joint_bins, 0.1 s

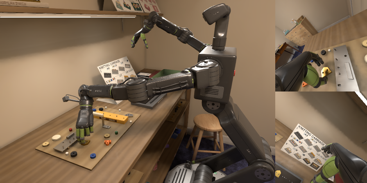R joints 112 36 -78 84 -102 92 -134, 563 -177 385, 0 0 -100, 100 0 0, 96, tips 15 -12 123, 21 106 124, 4 106 125, -13 107 122, -28 104 102. L joints 80 43 -92 49 61 -100 125, 536 507 44, 0 -1 -100, 48 -87 1, 42, tips 15 -18 124, 24 -75 125, 6 -76 125, -10 -40 66, -21 -39 59. Torso joints 383. Base. Camera -33 1055 574, 42 -83 -37, -90 -44 -1

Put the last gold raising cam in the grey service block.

128 128 128 128 128 128 128 255 128 128 128 128 128 128 128 128 128 128 128 128 128 128 128 126 128 128 127 127 131 127 111 128 128 128 128 128 128 128 128 128 128 128 128 128 128 128 128 128 128 128
